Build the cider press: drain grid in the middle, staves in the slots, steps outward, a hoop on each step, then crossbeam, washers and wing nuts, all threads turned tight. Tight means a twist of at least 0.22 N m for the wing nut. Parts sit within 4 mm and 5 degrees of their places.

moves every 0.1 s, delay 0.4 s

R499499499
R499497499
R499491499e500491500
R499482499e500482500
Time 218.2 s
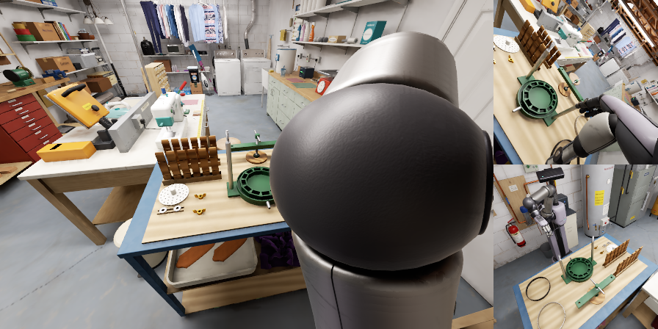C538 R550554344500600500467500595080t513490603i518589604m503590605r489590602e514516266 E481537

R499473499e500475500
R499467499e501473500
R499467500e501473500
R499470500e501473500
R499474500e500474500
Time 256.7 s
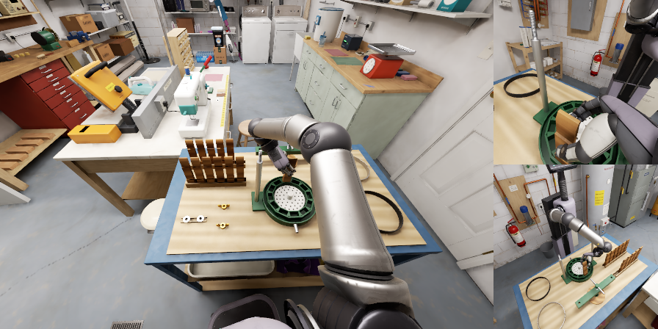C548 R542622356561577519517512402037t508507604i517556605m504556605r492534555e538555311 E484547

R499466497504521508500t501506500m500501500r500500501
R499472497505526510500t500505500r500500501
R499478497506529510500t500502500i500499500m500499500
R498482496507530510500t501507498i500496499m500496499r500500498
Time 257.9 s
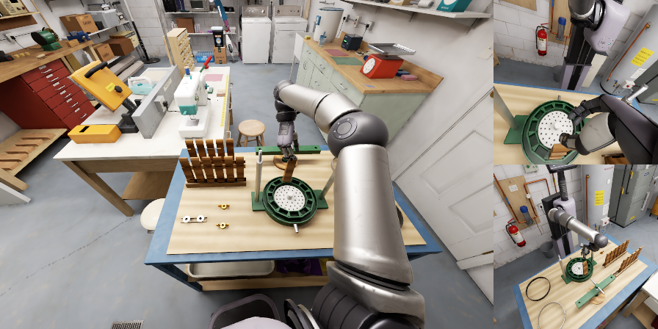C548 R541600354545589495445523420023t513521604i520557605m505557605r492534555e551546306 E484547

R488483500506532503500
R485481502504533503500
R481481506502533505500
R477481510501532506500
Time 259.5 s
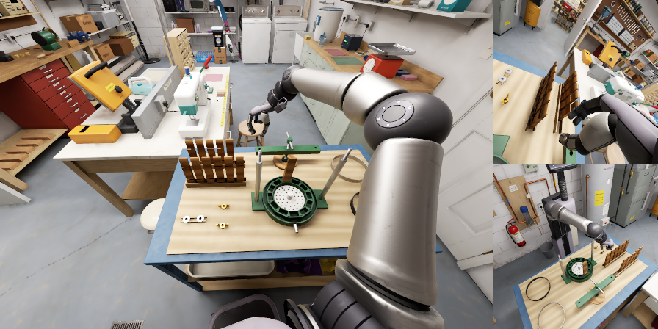C548 R505592372498599486419507558023t513521604i520557605m505557605r492534556e550534299 E484547

R466526523509530488500
R469524521508530487500
R472522518507530488500
R476519514506528488500
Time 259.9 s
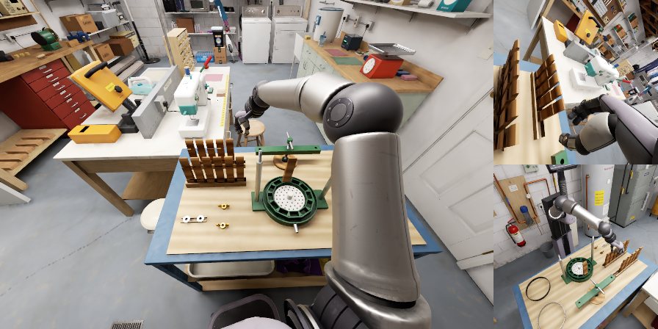C548 R493602382504600498445504584023t513521604i520557605m505557605r492534556e528534300 E484547

R483517508504522491500
R490516503502515494500
R497518500501508497500
R500519499
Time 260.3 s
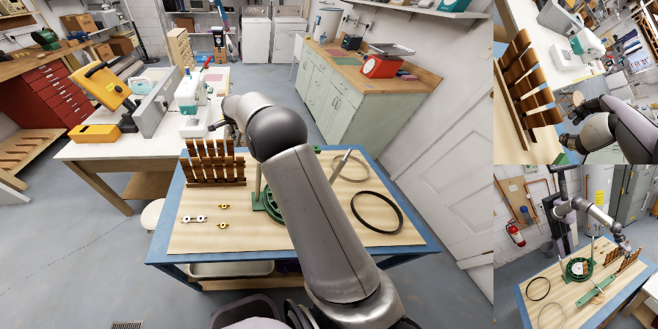C548 R484610390518598502479502598023t513521604i520557605m505557605r492534556e503548299 E484547

R501514499
R500507499
hold
hold
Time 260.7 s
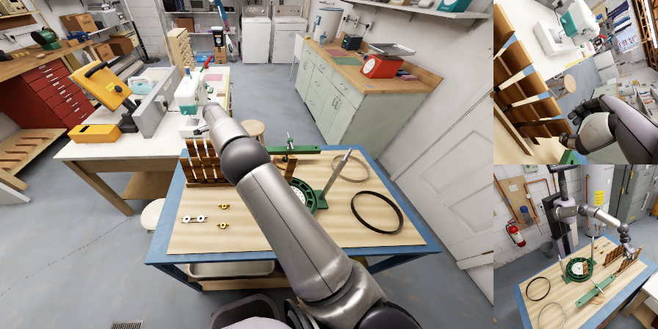C548 R480616392525597500497500600023t513521604i520557605m505557605r492534556e498558300 E484547

hold
hold
hold
hold
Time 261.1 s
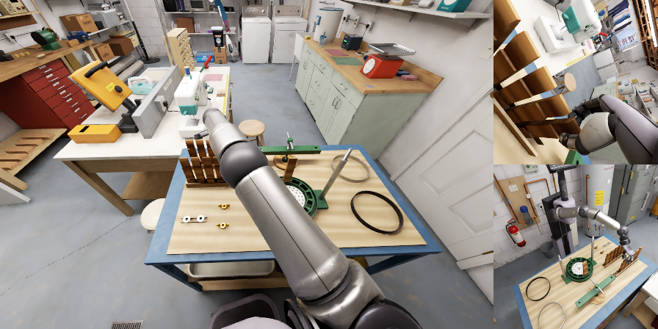C548 R480619392526597501497500600023t513521604i520557605m505557605r492534556e498559301 E484547

hold
Rt500506501i499497501m498496501
Ri499494499
Rt500506500i499493498
Rt501508499i499493498m499496500
Rt501507499i499493498m500496500
Rm500496500
Rt500507499i499493497m500495499
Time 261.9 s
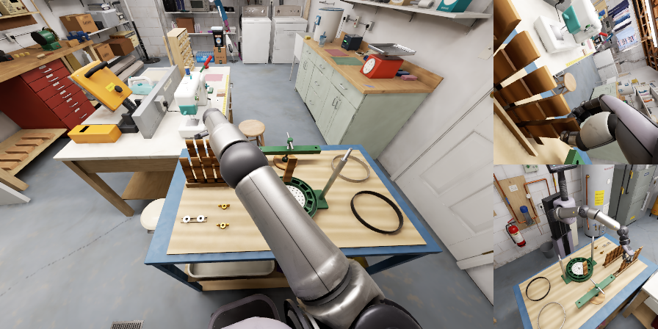C548 R480619392526597500497500600014t513526605i519552604m503554606r492534556e498559301 E484547

Rt501511498i499493497m500495499
Rt500512497m500495499
Rt500514496m500495499
Rt500513496m501494497
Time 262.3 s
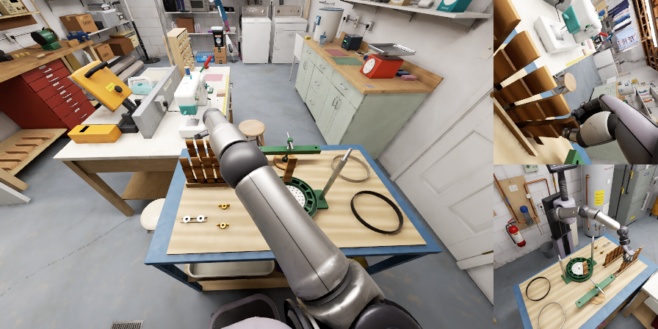C548 R480619392526597500497500600007t513529605i518548603m503550606r492534556e498559301 E484547

Rm501493497
hold
R500498499
R500488499
R501477499501499500500
R501471498501495500500
R502472496500490500500
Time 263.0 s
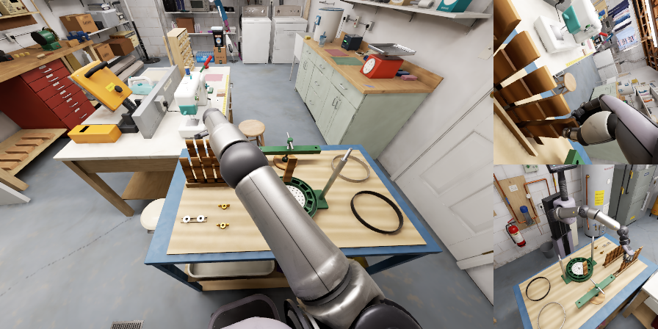C548 R480619392526597500497500600005t512530606i518548603m504549606r492534556e498559301 E484547

R507475494499482502500
R514475490497475503500
R523471485496470505500e551447496
R530465479495468506500
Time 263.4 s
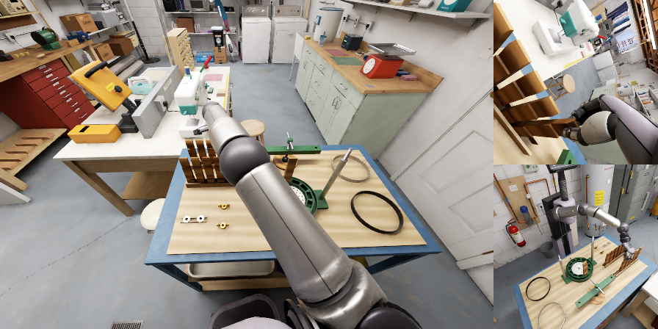C548 R481611392526597503490500599005t512530606i518548603m504549606r492534556e499553299 E484547

R536460476494467506500
R541457474494468505500
R546457475494469504500
R549458476495470503500
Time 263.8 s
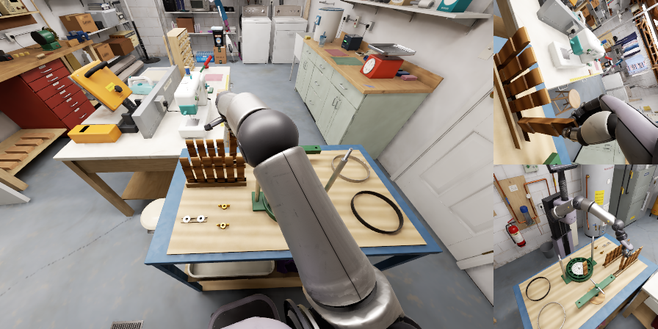C548 R487602388520598505461503592005t512530606i518548603m504548606r492534556e514537297 E484547

R553461479497470502500
R556463481500469501500
R559468484503469500500
R561472486506468500500
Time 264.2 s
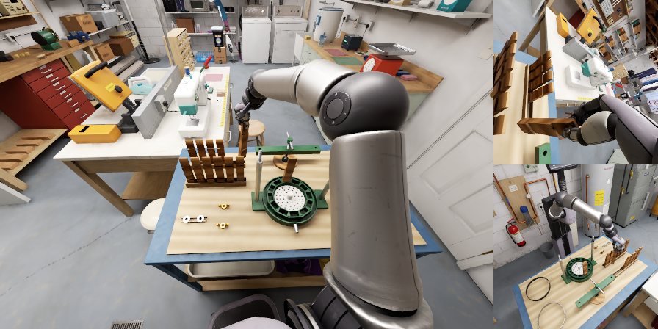C548 R502588380512599506429505571005t512530606i518548603m504548606r492534556e541528295 E484547

R561478488508468501500
R560484489509468502500
R558491490510469503500
R555496490510469504500
